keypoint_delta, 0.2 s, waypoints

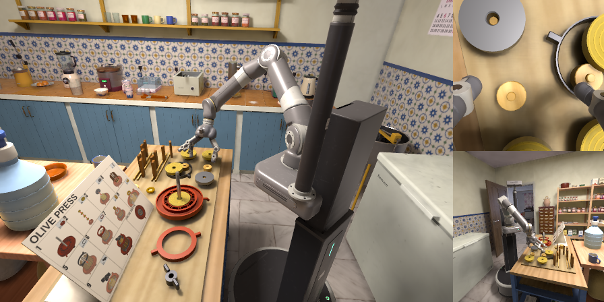R -113 651 1081, -16 90 -40, -95 -2 32, 106, tips 0 -66 176, 30 124 157, 0 64 178, -30 124 157. Base. Camera 758, 1 49 87, 100 -3 0

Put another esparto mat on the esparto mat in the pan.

R513502550505500498498501503t500499500i500500500m500500500r500500500 B500500500
